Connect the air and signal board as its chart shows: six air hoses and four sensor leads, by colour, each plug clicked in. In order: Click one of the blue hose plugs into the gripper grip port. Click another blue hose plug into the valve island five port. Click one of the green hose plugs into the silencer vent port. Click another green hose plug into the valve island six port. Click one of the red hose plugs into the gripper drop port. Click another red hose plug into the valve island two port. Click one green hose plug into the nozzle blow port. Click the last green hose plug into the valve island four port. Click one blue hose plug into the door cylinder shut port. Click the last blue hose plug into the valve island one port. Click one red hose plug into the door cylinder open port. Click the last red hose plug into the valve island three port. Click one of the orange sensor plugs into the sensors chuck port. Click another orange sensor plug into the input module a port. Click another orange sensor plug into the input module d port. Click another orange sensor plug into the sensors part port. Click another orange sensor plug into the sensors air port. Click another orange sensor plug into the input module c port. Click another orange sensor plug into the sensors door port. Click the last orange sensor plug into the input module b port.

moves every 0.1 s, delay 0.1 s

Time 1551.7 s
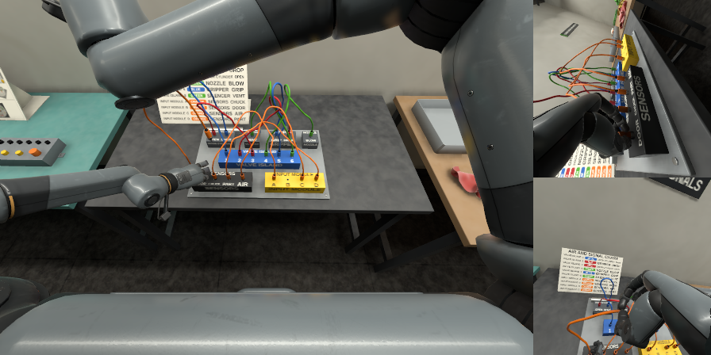C557 R447571356469594515544500590000t517537607i524551609m506545563r486542556e539513310 L437660357490578562407515465005t517465624i524443624m506442623r485425621e378564275 E500557

hold
hold
hold
R500500500
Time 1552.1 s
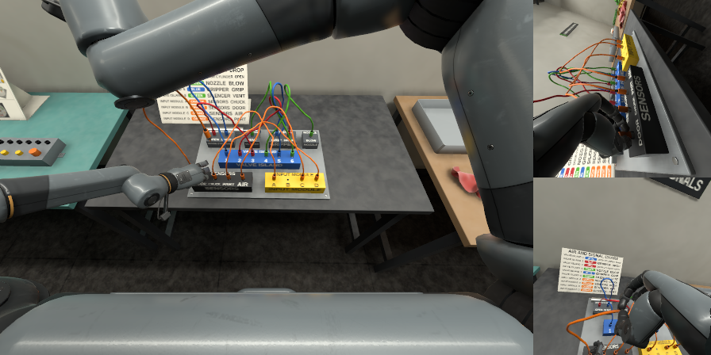C557 R447571356469594515544500590000t517537607i524551609m506545563r486542556e539513309 L437660357490578562407515465005t517465624i524443624m506442623r485425621e378563275 E500557

hold
hold
hold
hold
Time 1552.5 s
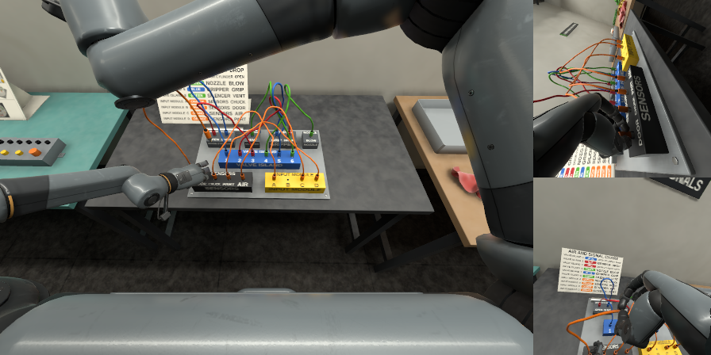C557 R447571356469594515544500590000t517537607i524551609m506545563r486542556e540513309 L437660357490578562407515465005t517465624i524443624m506443623r485425621e378563275 E500557

hold
hold
hold
hold
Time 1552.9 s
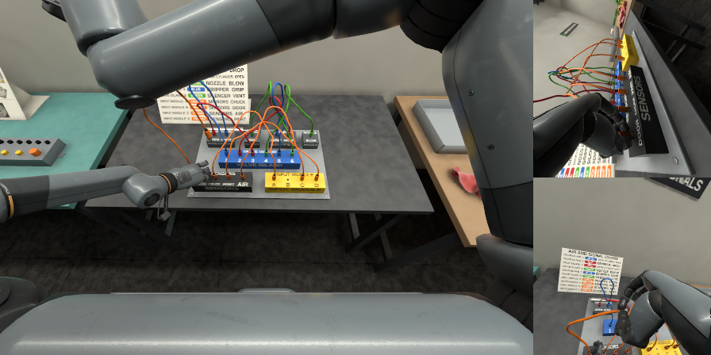C557 R447571356469594515544500590000t517537607i524551609m506545563r486542556e540513309 L437660357490578562407515465005t517465624i524443624m506443623r485425621e378563275 E500557

hold
hold
hold
hold
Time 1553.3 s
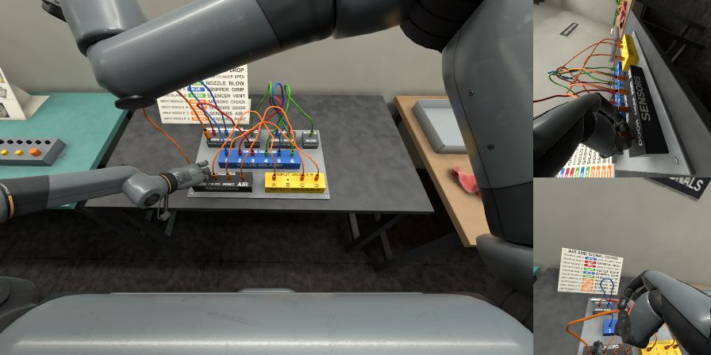C557 R447571356469594515544500590000t517537607i524551609m506545563r486542556e540513309 L437660357490578562407515465005t517465624i524443624m506443623r485425621e378563275 E500557

hold
L499501500
Le502494507
L499501499e504491512
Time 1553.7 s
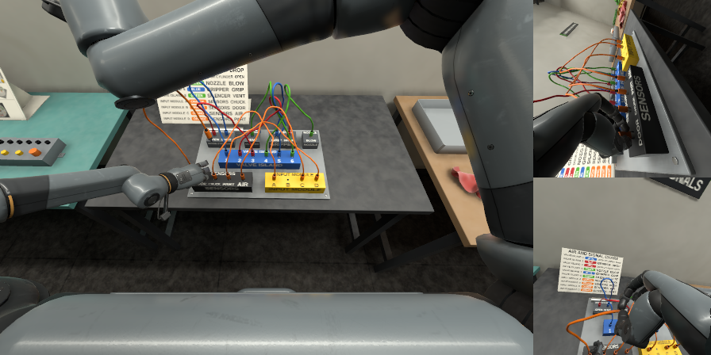C557 R447571356469594515544500590000t517537607i524551609m506545563r486542556e540513309 L437660357490578562407515465005t517465624i524443624m506443623r485425621e378563275 E500557

Le504489512
Le505489513
Le506488514
hold
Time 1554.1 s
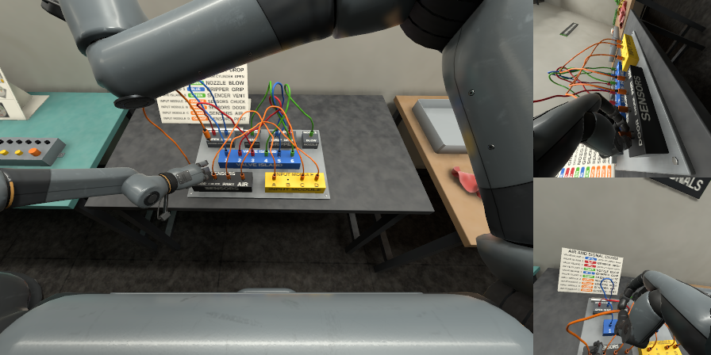C557 R447571356469594515544500590000t517537607i524551609m506545563r486542556e539513309 L437659357490578562408515465005t517465624i524443624m506443623r485425621e379558280 E500557

Le503495506
hold
hold
hold
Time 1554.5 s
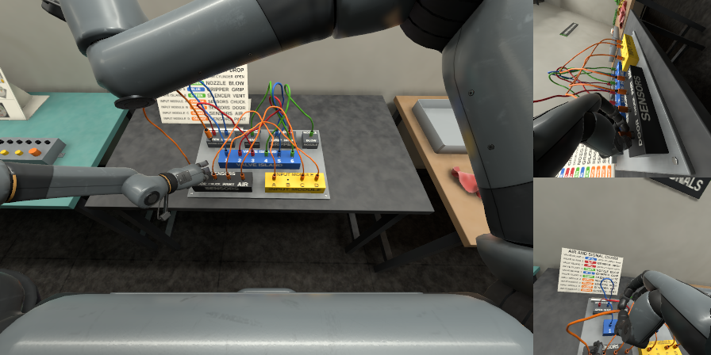C557 R447571356469594515544500590000t517537607i524551609m506545563r486542556e540513309 L437660357490578562408515465005t517465624i524443624m506443623r485425621e381556283 E500557

hold
hold
hold
hold
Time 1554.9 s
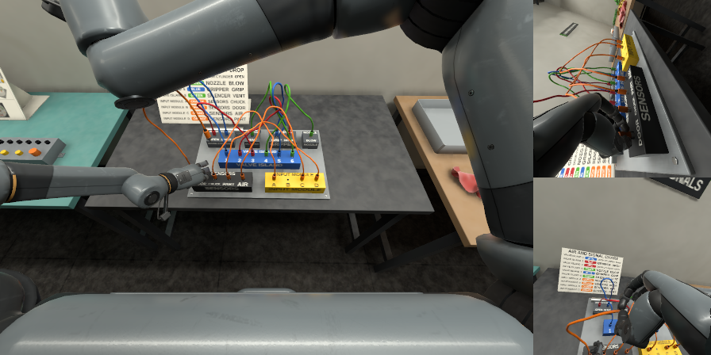C557 R447571356469594515544500590000t517537607i524551609m506545563r486542556e540513309 L437660357490578562408515465005t517465624i524443624m506443623r485425621e381556283 E500557

hold
hold
hold
hold
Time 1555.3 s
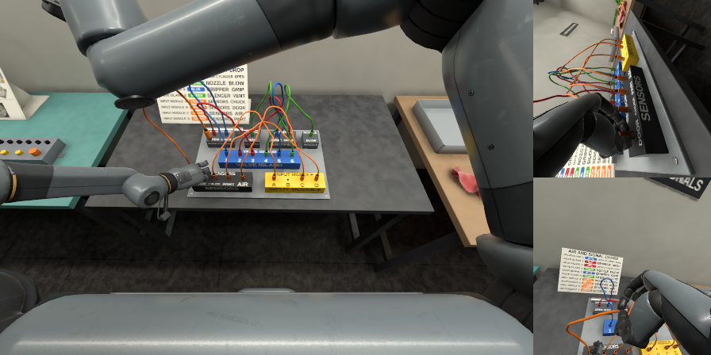C557 R447571356469594515544500590000t517537607i524551609m506545563r486542556e540513309 L437660357490578562408515465005t517465624i524443624m506443623r485425621e381556283 E500557

hold
hold
hold
hold
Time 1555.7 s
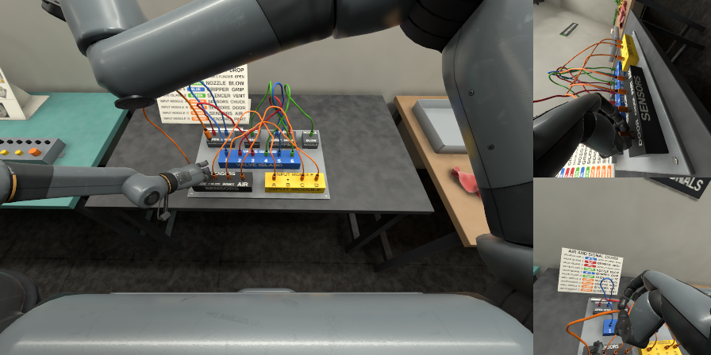C557 R447571356469594515544500590000t517537607i524551609m506545563r486542556e540513309 L437660357490578562408515465005t517465624i524443624m506443623r485425621e381556283 E500557

L499500500t503487496i499507497m500508496r500496500
L500500501t500498500i500501500m500501500r500499500
L500499500t500501500i500499500m500499500
L500498499t500501500i500499500m500498500r500501500
